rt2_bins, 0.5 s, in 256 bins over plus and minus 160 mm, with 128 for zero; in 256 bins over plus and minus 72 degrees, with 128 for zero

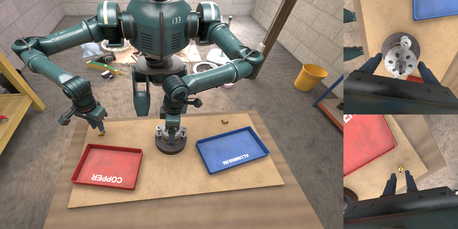R 418 -283 76, 0 0 -100, -44 -90 0, 25. L 472 13 103, 0 -1 -100, 99 -14 0, 97. Base. Camera 833 -47 633, -63 10 -77, 11 99 4

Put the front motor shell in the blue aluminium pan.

0 128 128 128 128 128 128 198 128 128 128 128 128 128 96 128 128 128
